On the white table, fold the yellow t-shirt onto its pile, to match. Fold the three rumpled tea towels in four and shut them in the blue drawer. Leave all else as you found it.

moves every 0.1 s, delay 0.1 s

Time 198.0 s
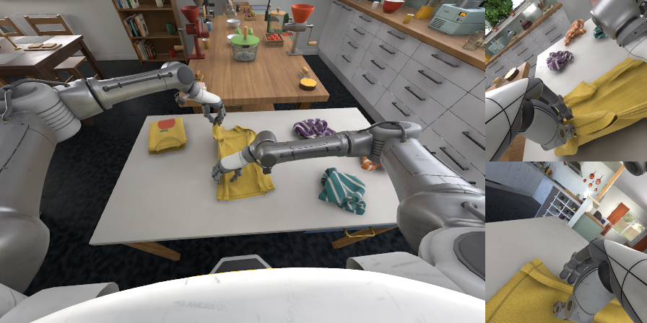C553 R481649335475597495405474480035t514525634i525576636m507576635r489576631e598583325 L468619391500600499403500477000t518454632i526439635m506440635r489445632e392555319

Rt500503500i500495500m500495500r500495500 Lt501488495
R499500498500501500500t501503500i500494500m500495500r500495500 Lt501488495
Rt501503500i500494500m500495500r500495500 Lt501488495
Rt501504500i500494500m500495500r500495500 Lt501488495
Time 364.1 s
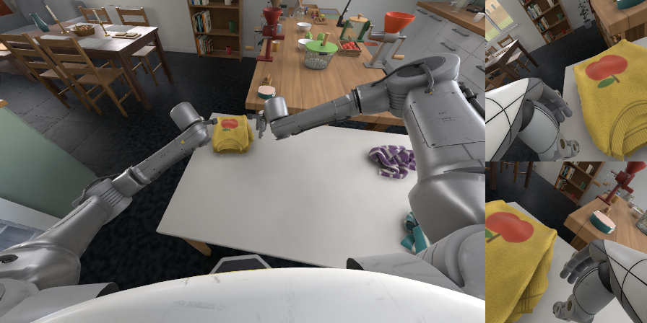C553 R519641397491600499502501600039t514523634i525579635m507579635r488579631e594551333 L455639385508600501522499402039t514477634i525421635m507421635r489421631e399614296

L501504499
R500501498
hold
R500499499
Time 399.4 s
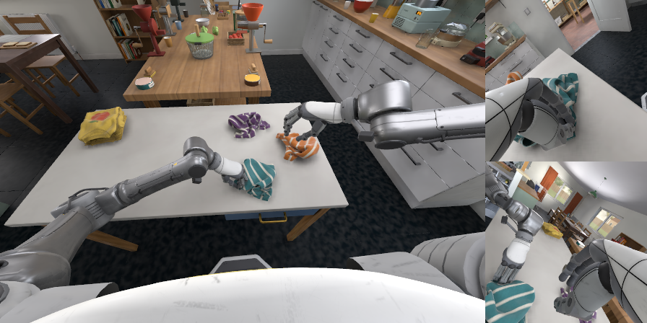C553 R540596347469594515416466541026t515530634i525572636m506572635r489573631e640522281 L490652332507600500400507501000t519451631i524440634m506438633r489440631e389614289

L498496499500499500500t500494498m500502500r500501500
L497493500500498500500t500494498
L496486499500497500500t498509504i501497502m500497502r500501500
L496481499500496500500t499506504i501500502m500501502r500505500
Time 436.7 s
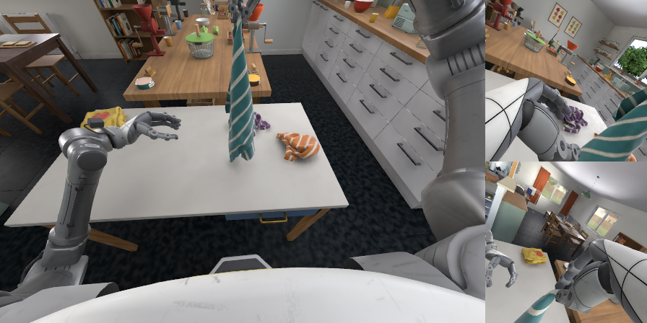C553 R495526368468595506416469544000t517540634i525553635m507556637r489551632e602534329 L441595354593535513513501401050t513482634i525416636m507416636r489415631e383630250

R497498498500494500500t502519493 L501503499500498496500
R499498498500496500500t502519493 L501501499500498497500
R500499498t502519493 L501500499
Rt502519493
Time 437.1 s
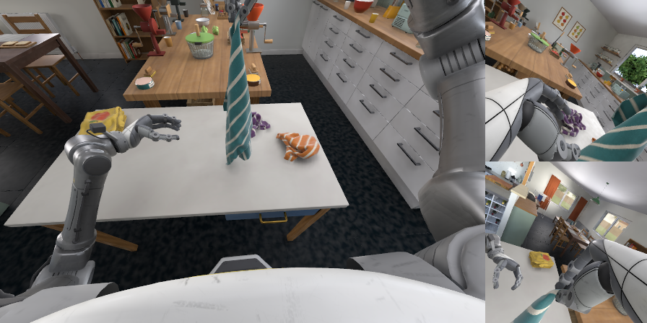C553 R494526368468595504413469538000t517540634i525553635m507556637r489551632e600535329 L441596354594531515516500401050t513482634i525416636m507416636r489415631e386632248

Rt502519493
Rt502519493
Rt502519493
Rt502519493
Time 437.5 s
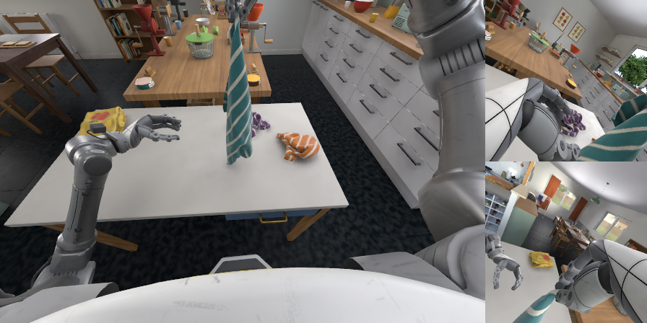C553 R494526368468595504413469538000t517540634i525553635m507556637r489551632e600535329 L442596354594531515516500401050t513482634i525416636m507416636r489415631e386632248

Rt502519493
Rt502519493
Rt502519493
Rt502519493
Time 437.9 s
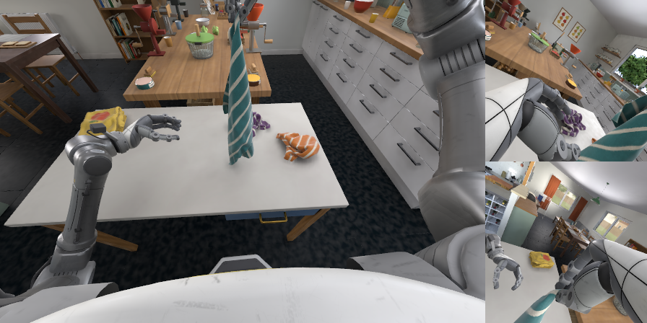C553 R494526368468595504413469538000t517540634i525553635m507556637r489551632e600535329 L442596354594531515516500401050t513482634i525416636m507416636r489415631e386632248

Rt502519493
Rt502519493
Rt502519493
Rt502519493
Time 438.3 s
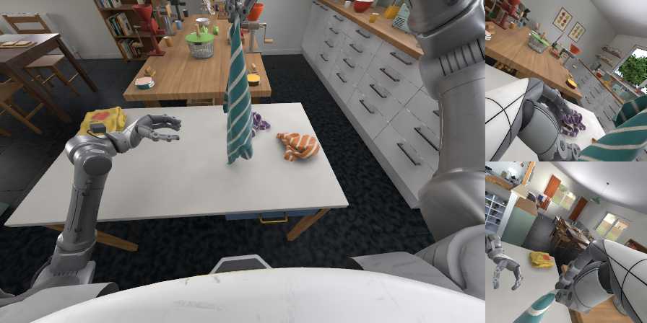C553 R494526368468595504413469538000t517540634i525553635m507556637r489551632e600535329 L442596354594531515516500401050t513482634i525416636m507416636r489415631e386632248

Rt502519493
Rt502519493
Rt502519493
Rt502519493
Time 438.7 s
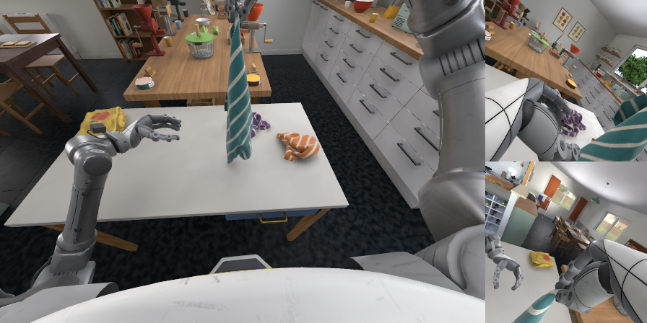C553 R494526368468595504413469538000t517540634i525553635m507556637r489551632e600535329 L442596354594531515516500401050t513482634i525416636m507416636r489415631e386632248

Rt502519493
Rt502519493
Rt502519493
Rt502519493
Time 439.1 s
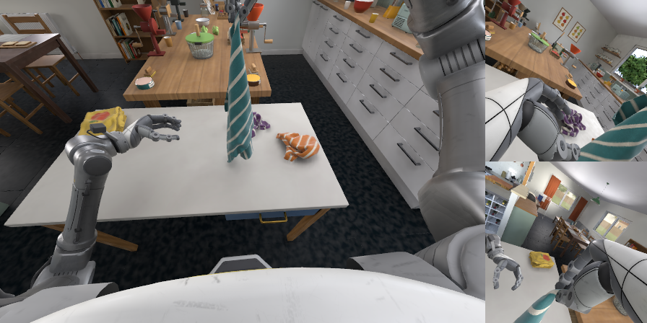C553 R494526368468595504413469538000t517540634i525553635m507556637r489551632e600535329 L442596354594531515516500401050t513482634i525416636m507416636r489415631e386632248

Rt502519493
Rt502519493 Lt500499500i500502500m500502500r500501500
Rt502519493 L505495499501498499500t501496500i500505500m500505500r500504500
Rt502519493 L511491499501495498500t501495500i500506500m500505500r500505500
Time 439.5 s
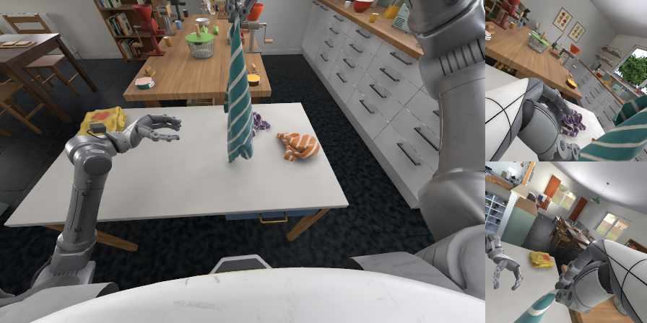C553 R494526368468595504413469538000t517540634i525553635m507556637r489551632e600535329 L442596354594530516517500401047t513481634i525418636m507418636r489417631e387633248

Rt502519493 L518487500501493496500t501495500i500506500m500506500r500505500
Rt502519493 L523484501502490495500t501496500r500505500
Rt502519493 L525484501503489494500t500497499i500503499m500501499
Rt502519493 L525486502502489494500t500500499i500501500m500501500r500501500
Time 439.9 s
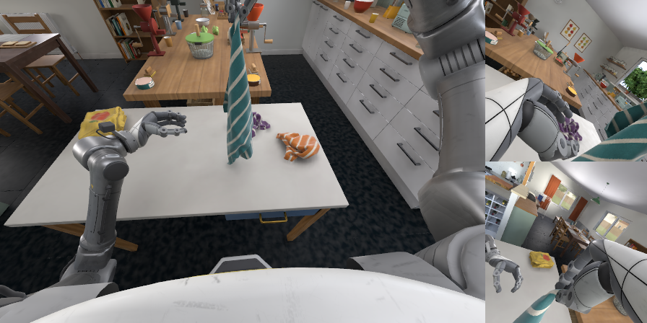C553 R494526368468595504413469538000t517540634i525553635m507556637r489551632e600535329 L450590355593524529530501405035t514475634i524424636m507424635r489423631e400640251

Rt502519493 L525490503502488494500t500499500i500501500m500501500r500501500
Rt502519493 L525492503502488494500t500492499i500505499m500503500e553515505
Rt502519493e501498499 L525496504502490495500t501484497i499509498m500505499e541510502
Rt502519493 L524498506502492496500t500501500i500499500m500499500e529505501
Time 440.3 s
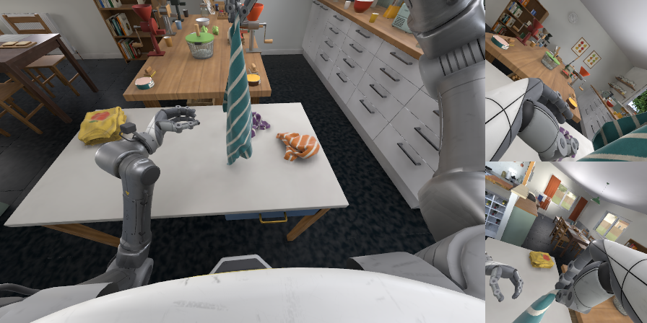C553 R494526368468595504413469538000t517540634i525553635m507556637r489551632e600535329 L459586357589516544544500410028t515471633i524428635m507425635r489424631e417645253

Rt502519493 L523500509502494496500m500498500e523503503
Rt502519493 L523501512502495496500i501494501e519502505
Rt502519493 L522502513502496497500e515500507
Rt502519493 L520501512502496498500e512499507
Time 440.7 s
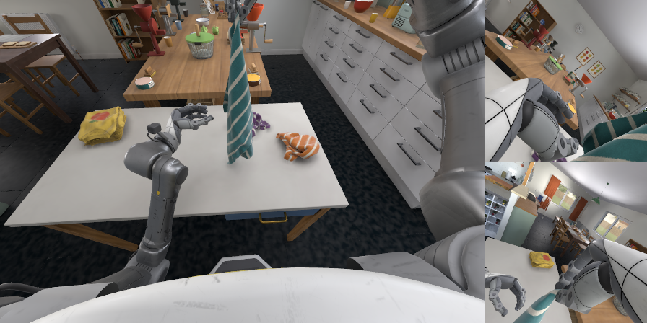C553 R494525368468595504413469538000t517540634i525553635m507556637r489551632e600534329 L469586363585510552552500415033t515474634i525425635m507424635r489424631e428646255

Rt502519493 L515501510501497498500e509499506
Rt502519493 L511501507501498498500e506499505
Rt502519493 L506501504e503500503
Rt502519493 Le501500502
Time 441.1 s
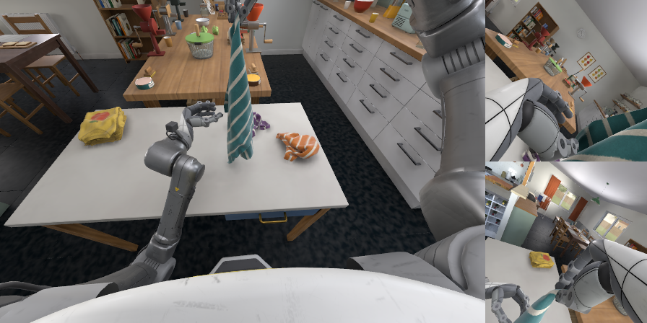C553 R494526368468595504413469538000t517540634i525553635m507556637r489551632e600534329 L476587367583507555555500417034t514475634i525425635m507424635r489424631e432646257

Rt502519493
Rt502519493 L499499499500499500500
Rt502519493
Rt502519493
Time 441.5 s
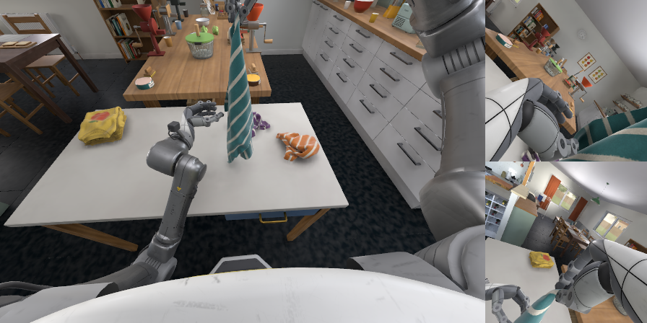C553 R494526368468595504413469538000t517540634i525553635m507556637r489551632e601534329 L476587367583507556556500417034t514475634i525425635m507424635r489424631e432646257

Rt502519493
Rt502519493 L499499498
Rt502519493
Rt502519493
Rt502519493
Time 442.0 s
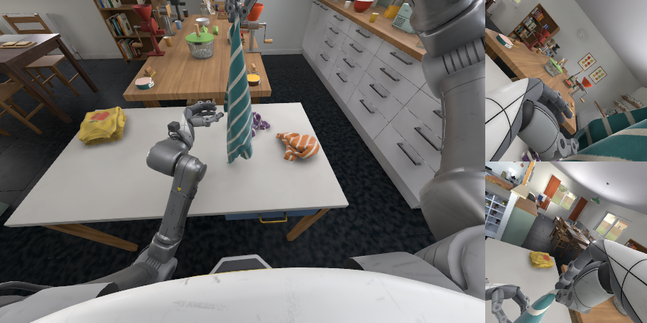C553 R494526368468595504413469538000t517540634i525553635m507556637r489551632e600534329 L475587367583507556556500417034t514475634i525425635m507424635r489424631e433646257

Rt502519493
Rt502519493
Rt502519493
Rt502519493
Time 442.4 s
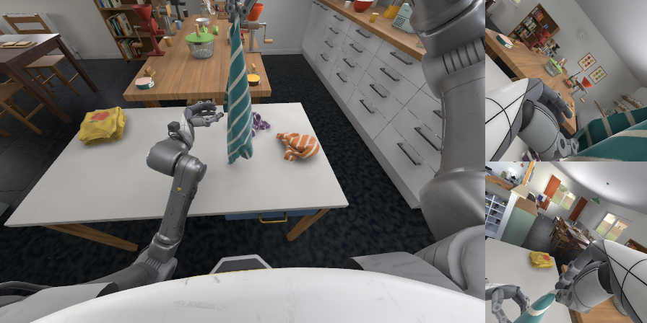C553 R494526368468595504413469538000t517540634i525553635m507556637r489551632e600534329 L475587367583507556556500417034t514475634i525425635m507424635r489424631e433646257

Rt502519493
Rt502519493
Rt502519493
Rt502519493
Rt502519493
Rt502519493
Rt502519493
Rt502519493
Rt502519493
Rt502519493
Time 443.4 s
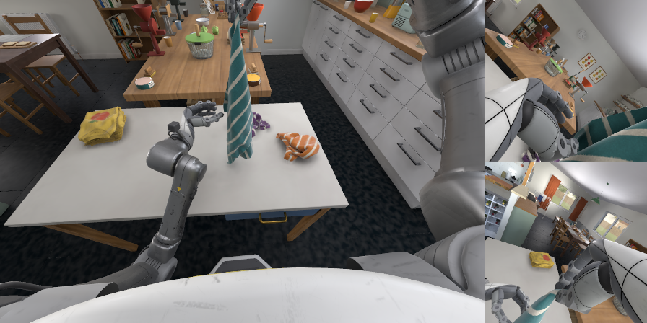C553 R494526368468595504413469538000t517540634i525553635m507556637r489551632e600534329 L475587367583507556556500417034t514475634i525425635m507424635r489424631e433646257

Rt502519493
Rt502519493
Rt502519493
Rt502519493
Rt502519493
Rt502519493
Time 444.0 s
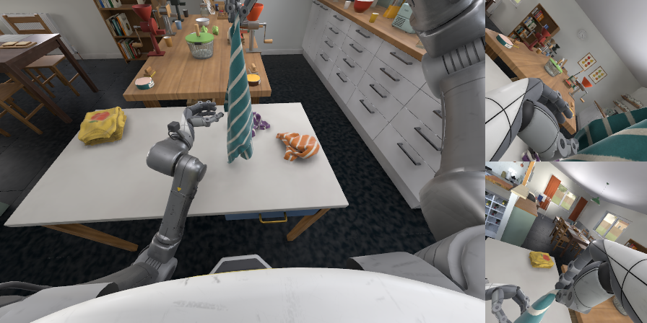C553 R494526368468595504413469538000t517540634i525553635m507556637r489551632e600534329 L475587367583507556556500417034t514475634i525425635m507424635r489424631e433646257

Rt502519493
Rt502519493
Rt502519493
Rt502519493
Rt502519493 L501500500e495499503
Rt502519493 L504500502e494498505
Rt502519493 L507500504e496498508
Rt502519493 L510499505e499498509
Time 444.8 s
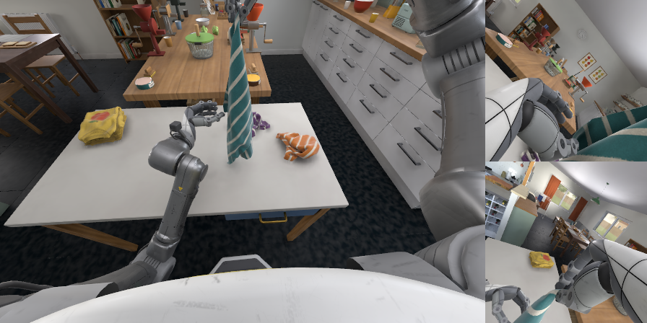C553 R494526368468595504413469538000t517540634i525553635m507556637r489551632e600534329 L477587368583507556556500417034t514475634i525425635m507424635r489424631e431646258

Rt502519493 L512500506e500497509
Rt502519493 L512500506e500497509
Rt502519493 L511500505e500497509
Rt502519493 L509499504e499498508
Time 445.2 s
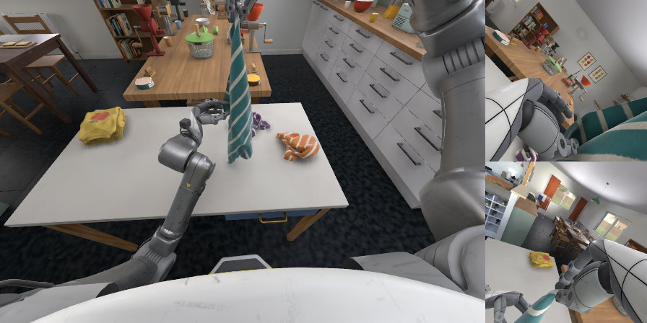C553 R494526368468595504413469538000t517540634i525553635m507556637r489551632e600534329 L482588371583507556556500417034t514475634i525425635m507424635r489424631e431644262

Rt502519493 L507499503e497497507
Rt502519493 L505499502e495498506
Rt502519493 L502499501e495498505
Rt502519493
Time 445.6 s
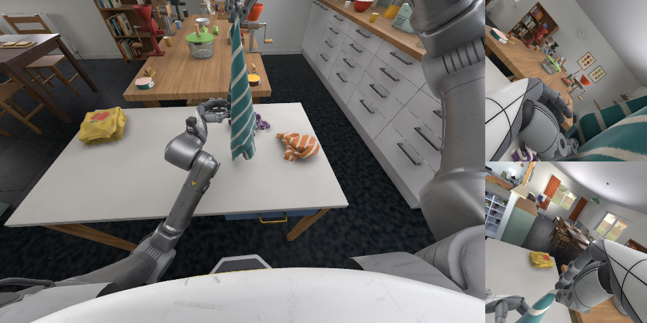C553 R494526368468595504413469538000t517540634i525553635m507556637r489551632e600534329 L485588373583507556556500417034t514475634i525425635m507424635r489424631e430644264

Rt502519493
Rt502519493 L500500499500500499500
Rt502519493
Rt502519493
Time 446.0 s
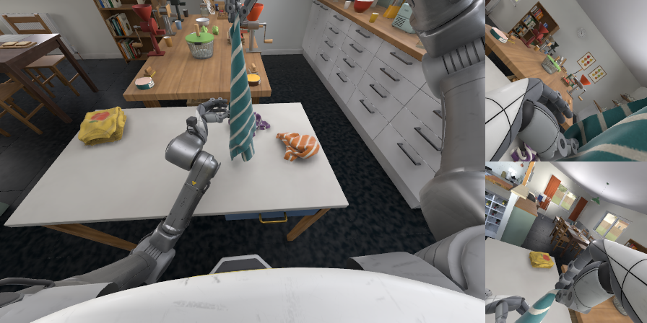C553 R494526368468595504413469538000t517540634i525553635m507556637r489551632e600534329 L485588373583507556556500417034t514475634i525425635m507424635r489424631e430644264

Rt502519493 Lt500498500i500502500m500502500r500502500
Rt502519493 Lt501496500i500504500m500504500r500504500
Rt502519493
Rt502519493 Lt500498500i500501500m499500500r500505500
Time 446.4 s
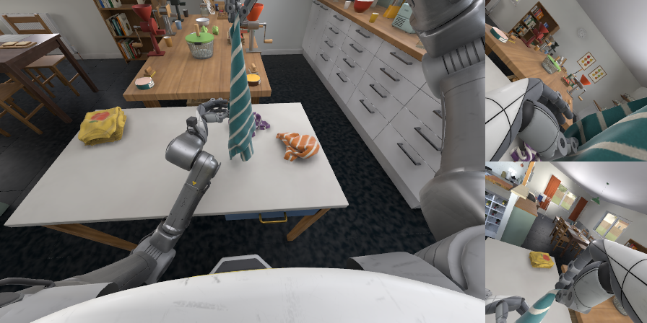C553 R494526368468595504413469538000t517540634i525553635m507556637r489551632e600534329 L485588373583507556556500417027t515471634i525428635m507428635r489427631e430644264

Rt502519493 Lt500502500m500500501r500502500
Rt502519493 Lt500499500i500501500m500501500r500499500
Rt502519493 Lt500496499i500503499r500502500
Rt502519493 Lt501488498i499507499m500504499r500504500
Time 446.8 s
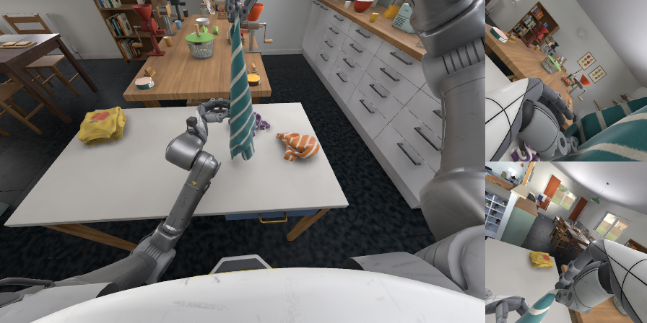C553 R494526368468595504413469538000t517540634i525553635m507556637r489551632e600534329 L485588373583507556556500417025t515470634i525429635m506428635r489429631e430644264

Rt502519493 Lt500501501i500501500m500502500r500502500
Rt502519493 Lt500500501i500502501m500504500r500501500
Rt502519493 Lt499503501i500498501m500500501r500502500
Rt502519493 Lt500494498i500503499m500502499r500504500
